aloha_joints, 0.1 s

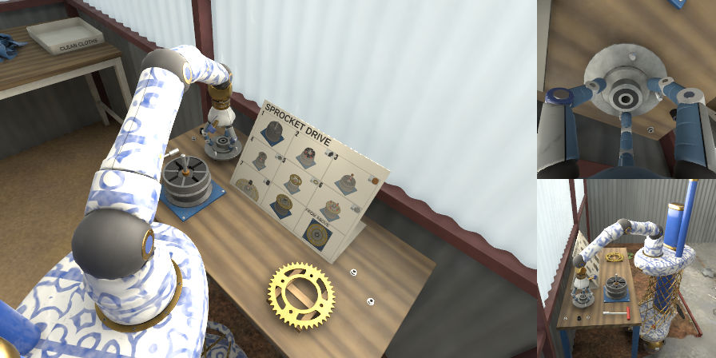R joints -5 64 -11 60 13 56 -61, 671 0 53, 1 0 -100, 58 82 1, 66, tips 0 -41 147, 35 21 147, -35 20 147. Torso joints 576. Base. Camera -161 -244 756, 69 5 -72, 15 -99 7
[-0.096, 1.120, -0.201, 1.046, 0.223, 0.983, -1.070, 0.46, 0.000, -0.041, 0.147, 0.035, 0.021, 0.147, -0.035, 0.020, 0.147, 0.576, 0.000, 0.000, 0.000]

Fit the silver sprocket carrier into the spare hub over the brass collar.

[-0.096, 1.119, -0.201, 1.046, 0.222, 0.983, -1.070, 0.42, 0.000, -0.035, 0.147, 0.031, 0.018, 0.147, -0.030, 0.017, 0.147, 0.576, 0.000, 0.000, 0.000]
